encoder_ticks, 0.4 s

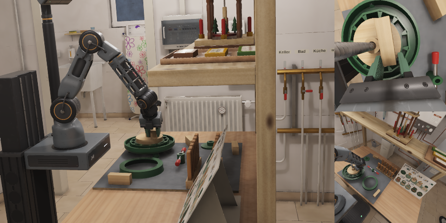R joints -11 20 127 44 37 -116, 408 149 118, -1 42 -91, 100 1 -1, 36. Torso joints 585. Base. Camera 875 -1728 657, -20 95 -22, 98 19 -6
1920,2278,3490,2548,2467,731,36,585,0,0,2048

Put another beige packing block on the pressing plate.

1907,2225,3447,2432,2532,855,36,585,0,0,2048
